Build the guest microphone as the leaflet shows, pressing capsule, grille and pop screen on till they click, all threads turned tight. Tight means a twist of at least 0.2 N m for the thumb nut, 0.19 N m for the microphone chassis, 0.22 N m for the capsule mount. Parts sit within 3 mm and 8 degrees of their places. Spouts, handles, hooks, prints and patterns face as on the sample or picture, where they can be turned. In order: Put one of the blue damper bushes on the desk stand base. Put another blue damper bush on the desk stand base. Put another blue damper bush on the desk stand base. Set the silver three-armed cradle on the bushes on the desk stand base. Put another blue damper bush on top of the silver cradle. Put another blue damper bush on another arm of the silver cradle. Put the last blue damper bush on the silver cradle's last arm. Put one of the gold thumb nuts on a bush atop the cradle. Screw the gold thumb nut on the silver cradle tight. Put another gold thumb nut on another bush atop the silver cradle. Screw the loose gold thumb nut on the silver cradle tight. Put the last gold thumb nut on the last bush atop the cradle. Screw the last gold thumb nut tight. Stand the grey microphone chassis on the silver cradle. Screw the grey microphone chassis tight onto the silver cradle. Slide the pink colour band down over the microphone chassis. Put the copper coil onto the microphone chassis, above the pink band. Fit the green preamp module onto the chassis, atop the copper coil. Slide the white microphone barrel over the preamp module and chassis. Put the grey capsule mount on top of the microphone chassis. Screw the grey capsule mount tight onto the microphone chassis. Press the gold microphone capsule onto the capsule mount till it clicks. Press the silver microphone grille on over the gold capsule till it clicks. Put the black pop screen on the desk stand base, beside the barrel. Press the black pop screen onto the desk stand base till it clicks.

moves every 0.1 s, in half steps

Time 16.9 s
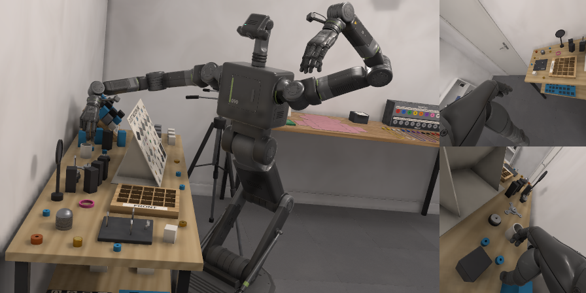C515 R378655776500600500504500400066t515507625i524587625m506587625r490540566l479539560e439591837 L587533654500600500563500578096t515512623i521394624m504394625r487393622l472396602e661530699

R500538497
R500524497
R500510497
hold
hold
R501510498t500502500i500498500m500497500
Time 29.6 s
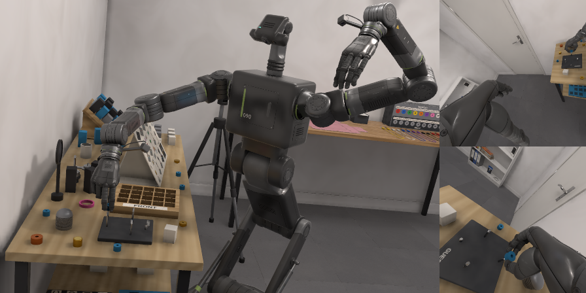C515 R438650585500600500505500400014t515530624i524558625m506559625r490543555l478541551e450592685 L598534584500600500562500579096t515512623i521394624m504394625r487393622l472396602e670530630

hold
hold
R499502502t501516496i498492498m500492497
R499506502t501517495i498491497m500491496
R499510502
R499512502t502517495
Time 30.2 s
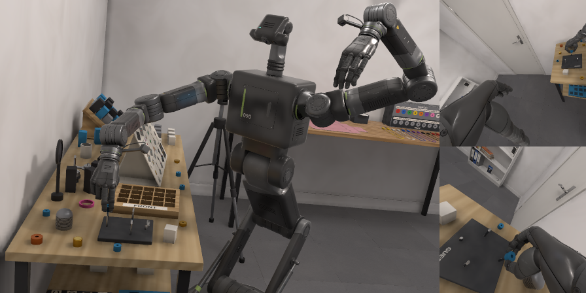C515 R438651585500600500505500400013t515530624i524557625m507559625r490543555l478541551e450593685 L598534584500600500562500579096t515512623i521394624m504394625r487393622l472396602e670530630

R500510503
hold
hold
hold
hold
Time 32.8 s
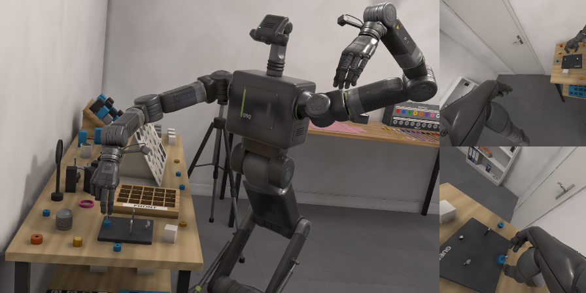C515 R438652586500600500503500400034t515521625i524569625m506570625r490542558l478541553e450593686 L598534584500600500562500579096t515512623i521394624m504394625r487393622l472396602e670530630

R490396527500512500500l501499504e462452537
R487398540501512498500i500502500l500500502e462452547
R484402551500514497500r500500502l500500502
R479412562501514498500r500500502
R474418571500514500500r500500502
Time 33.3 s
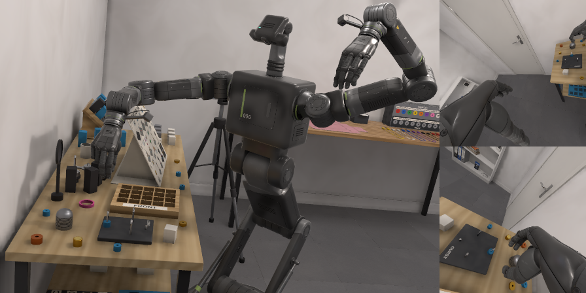C515 R434625598500600500490500401043t515518624i524575625m507576625r490541564l478539558e440582699 L598534584500600500562500579096t515512623i521394624m504394625r487393622l472396602e670530630

R473428580500512500500r500500502l501500502
R471438588501512498500r500500502
R469444592501514498500
R469448592501514498500e486472582
R469448592500514500500
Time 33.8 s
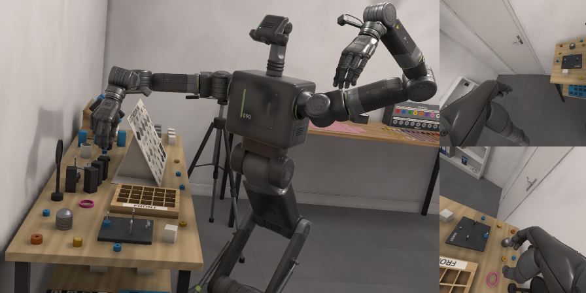C515 R426609621500600500478500403043t515518624i524575625m507576625r490541566l479539560e434575720 L597533584500600500562500579096t515512623i521394624m504394625r487393622l472396602e670530630

R469448592500512500500
R467450593501512498500
R469448592501514498500
R468448589500514500500
R470452587500514500500
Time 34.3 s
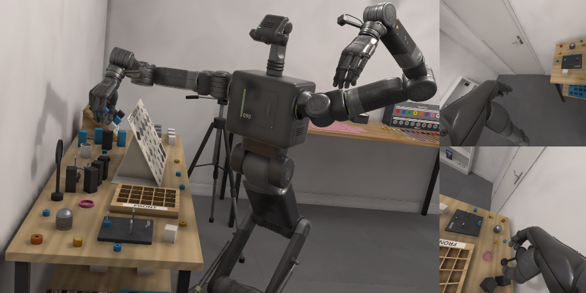C515 R418596645499600499466499406043t515518624i524575625m507576625r490541566l479539560e435570741 L597533584500600500562500579096t515512623i521394624m504394625r487393622l472396602e670530630

R475458574501510498500
R480468557501508498500
R487482530
hold
hold
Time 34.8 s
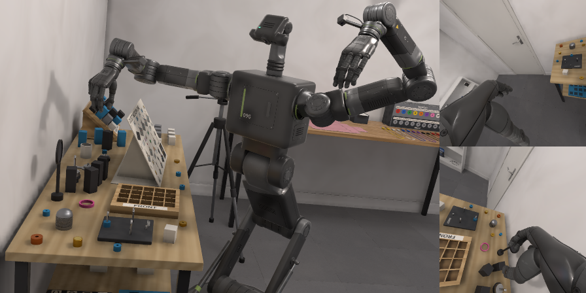C515 R415591655500600499461499408043t515518624i524575625m507576625r490541566l479539560e437568750 L598533584500600500562500579096t515512623i521394624m504394625r487393622l472396602e670530630

hold
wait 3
R500500497
hold
hold
hold
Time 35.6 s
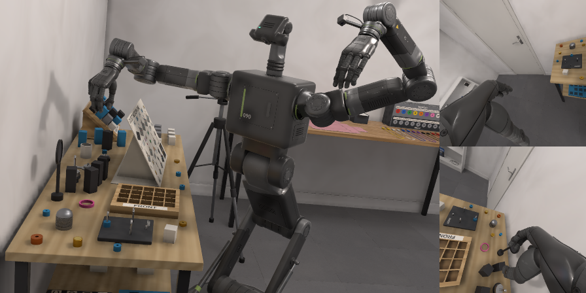C515 R415591655500600500461500408043t515518624i524575625m507576625r490541566l479539560e437568750 L597533584500600500562500579096t515512623i521394624m504394625r487393622l472396602e670530630

B498498500
B493493500
B486486500
B478478500
R497498510 B470470501
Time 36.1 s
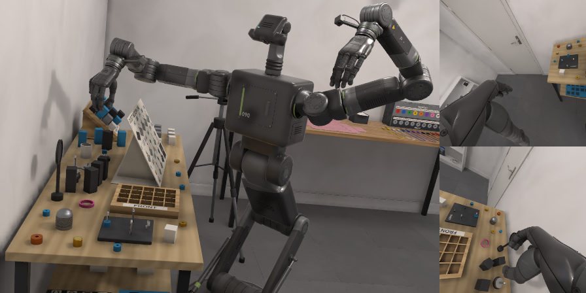C515 R414591663500600500461500408043t515518624i524575625m507576625r490541566l479539560e436568757 L596534592500600501562500579096t515512623i521394624m504394625r487393622l472396602e669530638

B463463501
B458459501
B454455500
B452453501
B452452501
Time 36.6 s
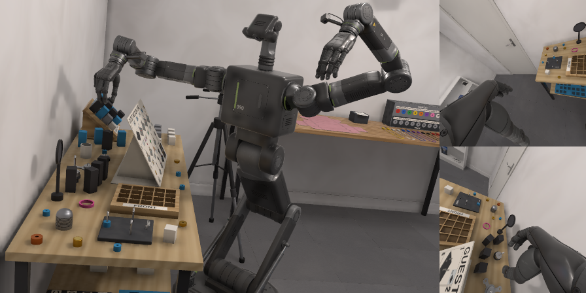C515 R410591696500600500462500408043t515518624i524575625m507576625r490541566l479539560e432568788 L593533626500600500561500579096t515512623i521394624m504394625r487393622l472396602e666530669

B451451501
B452452500
B455456501
B459459501
B464464501
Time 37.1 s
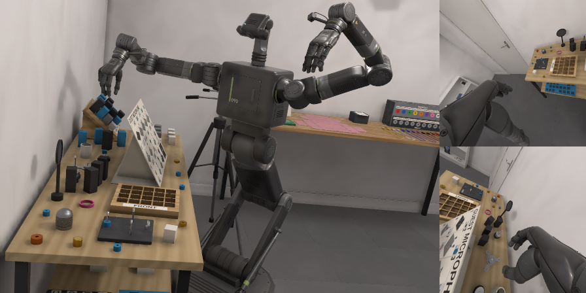C515 R406591729500600499462499408043t515518624i524575625m507576625r490541566l479539560e428568821 L589533660500600499561501579096t515512623i521394624m504394625r487393622l472396602e662530703

B470470500
B476477500
B484484500
B492492500
hold
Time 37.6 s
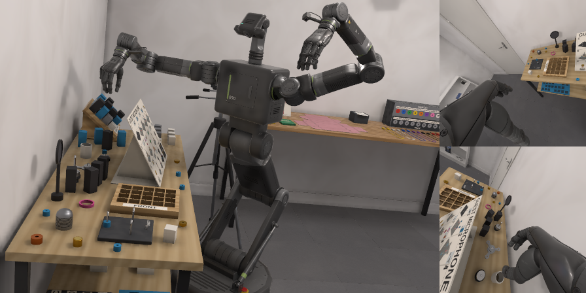C515 R404591742500600499462499408043t515518624i524575625m507576625r490541566l479539560e426568836 L588533673500600500561500579096t515512623i521394624m504394625r487393622l472396602e660530718

hold
hold
hold
hold
hold
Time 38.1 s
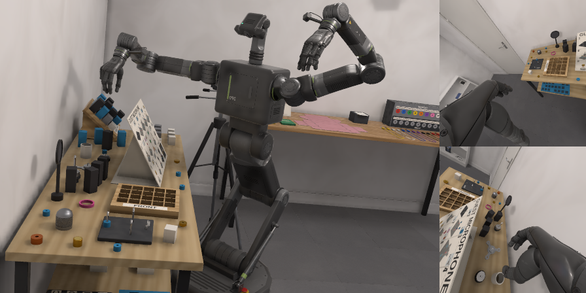C515 R405591741500600500462500407043t515518624i524575625m507576625r490541566l479539560e426568836 L588533672500600500561500579096t515512623i521394624m504394625r487393622l472396602e660530718

hold
hold
hold
R490514503500488500500t500496500i500504500m500504500
R480532510502474501500t500491500i500510500m500509500
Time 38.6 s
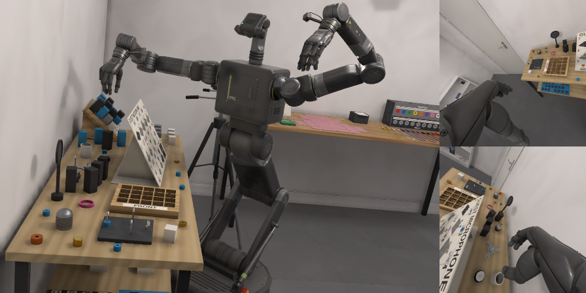C515 R404593742500600500467500406047t515516624i524578625m507578625r490541566l479539560e426568837 L588533672500600500561500579096t515512623i521394624m504394625r487393622l472396602e660530718

R465556519502460501500t500489500i500511500m500510500
R456574524500448500500
R451588531500442500500
R453594532500440500500t500499500
R462598537500440500500
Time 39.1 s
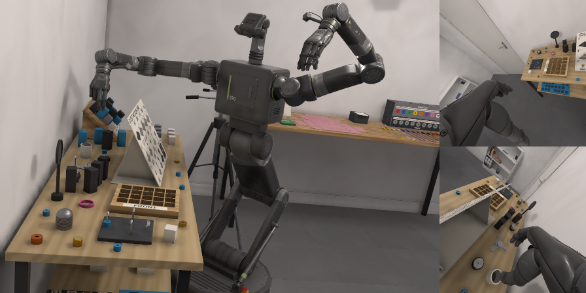C515 R393613749500600500514500401066t515506624i524587625m507587625r490541566l479539560e426574838 L588533672500600500561500579096t515512623i521394624m504394625r487393622l472396602e660530718

R468600541500440500500
R482600547499440502500
R494598548500440503500
R508596552502440501500e502524484
R519594555502440501500
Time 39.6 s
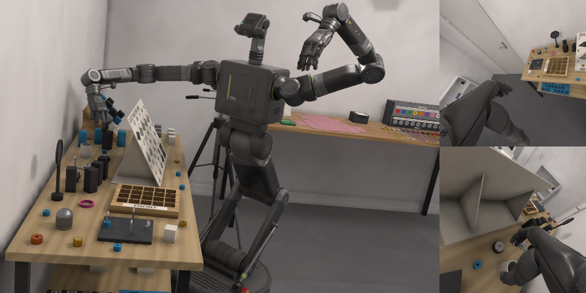C515 R390637761500600500558500419066t515506625i524587625m507587625r490541566l479539560e426582832 L588533672500600500561500579096t515512623i521394624m504394625r487393622l472396602e660530718

R524588551500440500500
R522584547500442500500
R516568532500454500500
R509552517500466500500
R505534504502480501500
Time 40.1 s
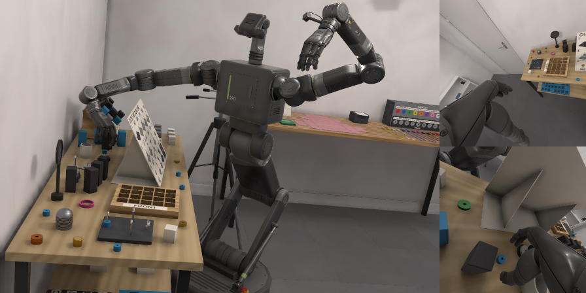C515 R395658771500600499588500453066t515506625i524587625m507587625r490541566l479539560e427589827 L588533672500600500561500579096t515512623i521394624m504394625r487393622l472396602e660530718

R500522500
R498510499
hold
hold
hold
R500512500t500505500i500494500m500494500
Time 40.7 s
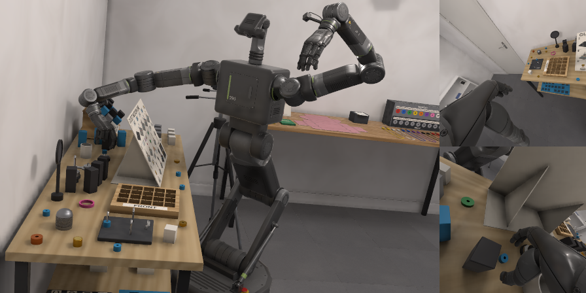C515 R395660771500600500589500455065t515507625i524587625m507586625r490541566l479539560e427591825 L588533672500600500561500579096t515512623i521394624m504394625r487393622l472396602e660530718

R500524500t500511500i500489500m500489500
R502530501t500511500i500488500m500488500
R500528500t500511500i500488500m500488500
R500522500t500510500i500488500m500487500
R500514497t500510500i500488500m500487500
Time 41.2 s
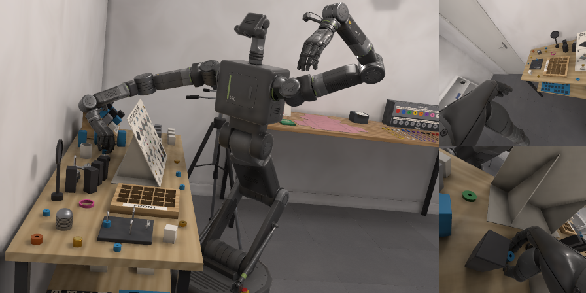C515 R395667771500600500589500455029t515523625i524567626m507567626r490541566l479539560e427594823 L588533672500600500561500579096t515512623i521394624m504394625r487393622l472396602e660530718

Rt500511500i500488500m500489500
R500500500t500511500i500494500
Rt500505500i500496500
R500500500t500503498i499497499m500497498l500500499
Rt501508497i499495498m499494497r500500497l500500498
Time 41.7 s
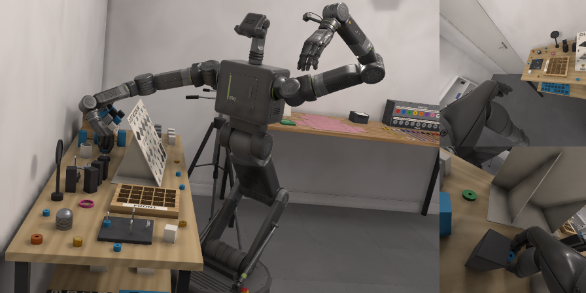C515 R395667771500600500589500455016t515529625i524560626m507559626r490541566l479539559e427594823 L588533672500600500561500579096t515512623i521394624m504394625r487393622l472396602e660530718

Rt502513495i498493497m499493496l500500497
Ri499494498r500500497
Rt501513496i499493498m500493497r500500497l501500497
Rm500494498
Rr500500497l501501498
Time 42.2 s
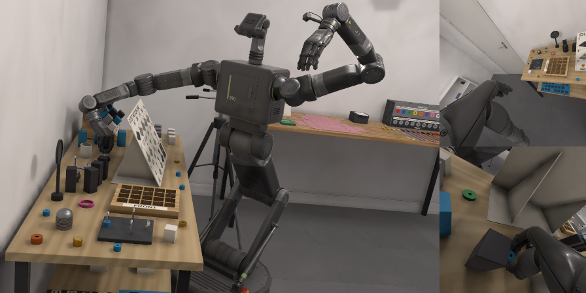C515 R395667771500600500589500455014t515530624i524559625m506559625r491540561l479539555e428594822 L588533672500600500561500579096t515512623i521394624m504394625r487393622l472396602e660530718

Rm500493498r500500497l500500498
hold
R500496500r499501497l500500498
R500484500
R498466499
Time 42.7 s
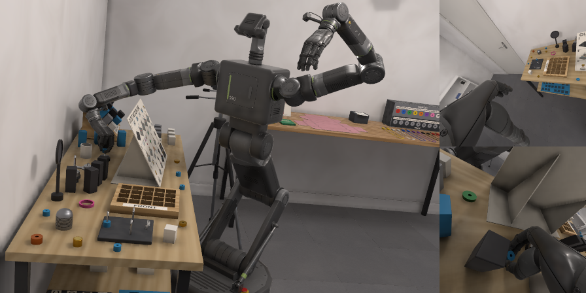C515 R395666771500600500589500455014t515530624i524559625m507559626r490541557l479540552e427594823 L588533672500600500561500579096t515512623i521394624m504394625r487393622l472396602e660530718

R498440499r500501499l500501499e494468521
R501416498e492458527
R500398500
R501388498t502513497r500502499l500501499
R500384500
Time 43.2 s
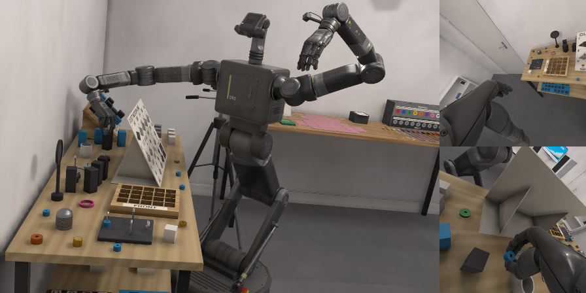C515 R395642771499600500589501455014t515530624i524559625m507558626r490543556l478541551e426584829 L588533672500600500561500579096t515512623i521394624m504394625r487393622l472396602e660530718

R500384500
R500388497
R500386497
R501386498e495462496
R501386498e494460491
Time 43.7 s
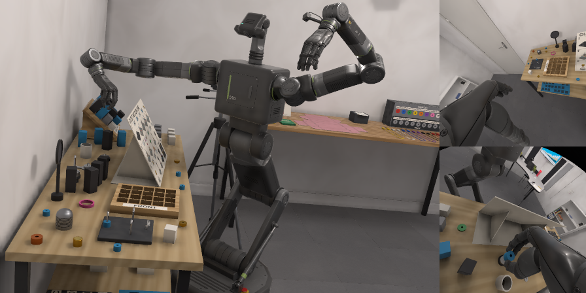C515 R395612771499600500589501455014t515530624i524559625m507558626r490543556l478542551e425575831 L588533672500600500561500579096t515512623i521394624m504394625r487393622l472396602e660530718

R502384497
R506388492
R525404474
R548426454500498500500
R568466437500494500500
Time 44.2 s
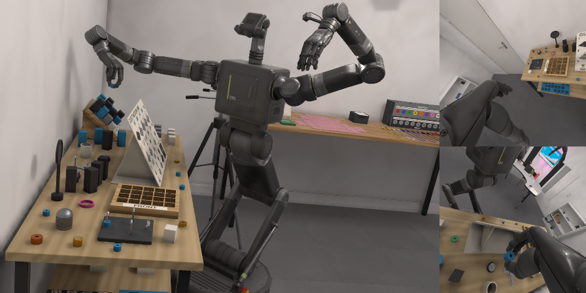C515 R400589766499600500589501455014t515530624i524559625m507558626r490543556l478542551e424568826 L588533672500600500561500579096t515512623i521394624m504394625r487393622l472396602e660530718

R579498427500492500500e499506484
R583518425500492497500e497510478
R583522425500492497500e498510473
R581524423498492499500
R581524423500492500500
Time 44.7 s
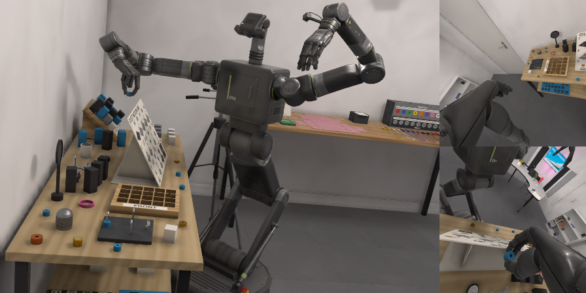C515 R423593745499600500593501462014t515530624i524559625m507558626r490543556l478542551e423570819 L588533672500600500561500579096t515512623i521394624m504394625r487393622l472396602e660530718

R583524425500494500500
R583524425498494499500
R581524426498492499500e504510442
R580524425498492499500e506506439
R580522425498492499500
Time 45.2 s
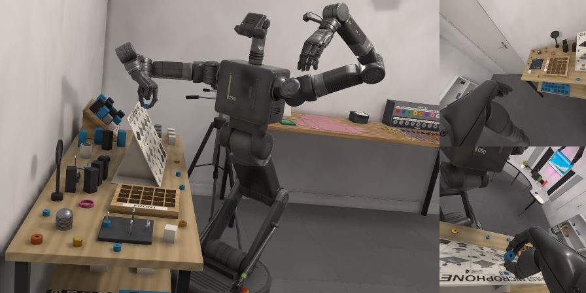C515 R442599728500600500595501468014t515530624i524559625m507558626r490543556l478542551e424573804 L588533672500600500561500579096t515512623i521394624m504394625r487393622l472396602e660530718

R583522425498492499500
R583522425500492500500
R581524426500494500500
R580524428500494500500e528506423
R581524426498492499500e535504418
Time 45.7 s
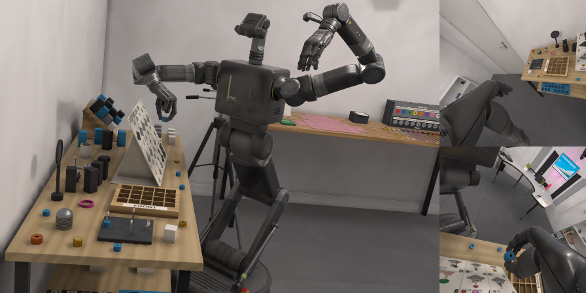C515 R464605708500600501597500474014t515530624i524559625m507558626r490543556l478542551e429576784 L588534671500600500561500579096t515512623i521394624m504394625r487393622l472396602e660530718

R581522426497492500500e540502417
R581522426498492499500e547506418
R581522426498494499500e552504422
R580522428500494500500
R581524426499492502500
